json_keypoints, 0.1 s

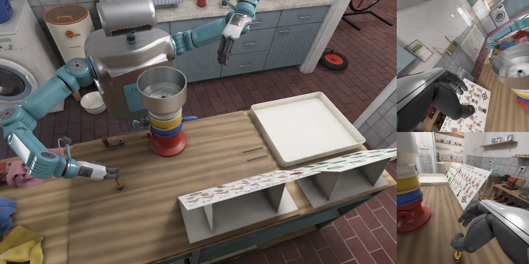R 498 -287 982, -34 46 -82, 81 58 -1, 40, tips 15 20 124, 24 74 125, 7 74 125. L 497 201 1314, 10 -14 -98, -56 81 -18, 37, tips 15 -21 124, 24 -73 125, 7 -73 125. Base. Camera 1018 -246 1767, -51 35 -79, 52 85 4
{"right": {"points": [538.7, -342.2, 1080.4, 473.7, -303.9, 982.5, 522.1, -269.2, 982.1], "thumb": [15.1, 19.6, 124.0], "index": [24.0, 74.1, 125.5], "middle": [6.8, 74.4, 125.2]}, "left": {"points": [485.0, 217.9, 1432.3, 481.3, 223.6, 1309.2, 512.8, 177.6, 1319.2], "thumb": [15.4, -21.4, 124.3], "index": [23.7, -72.8, 124.9], "middle": [6.6, -73.1, 125.0]}, "base": [0.0, 0.0, 0.000]}

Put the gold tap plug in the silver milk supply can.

{"right": {"points": [538.9, -342.3, 1078.7, 474.0, -304.4, 980.5, 522.5, -269.5, 980.0], "thumb": [15.2, 19.9, 124.0], "index": [24.0, 73.6, 125.4], "middle": [6.7, 74.0, 125.1]}, "left": {"points": [485.0, 217.9, 1432.3, 481.4, 223.5, 1309.2, 512.7, 177.7, 1319.1], "thumb": [15.4, -21.5, 124.3], "index": [23.7, -72.9, 124.9], "middle": [6.6, -72.3, 124.9]}, "base": [-0.1, -0.1, 0.000]}
